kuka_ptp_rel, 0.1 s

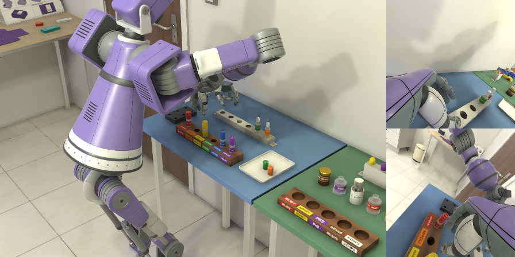R joints 127 33 -132 129 62 -20 26, 326 0 950, 0 0 -100, 11 99 0, 26, tips 15 26 125, 24 67 125, 6 67 126, -10 41 66. L joints 63 38 -62 76 121 -39 -8, 514 38 901, -33 -78 -53, -92 39 0, 34, tips 15 -22 124, 24 -71 126, 6 -72 126, -10 -40 66. Torso joints 479. Base. Camera -742 -1316 1868, 53 68 -51, 78 -63 -3

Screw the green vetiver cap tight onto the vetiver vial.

R: PTP_REL {A1 0.38, A2 1.78, A3 -2.80, A4 -0.92, A5 11.29, A6 1.96, A7 -15.13}
L: PTP_REL {A1 -0.65, A2 -0.61, A3 0.13, A4 -1.12, A5 0.29, A6 -0.29, A7 -0.88}
L: GRIP(34.3)
SET_torso({t1 3.3})
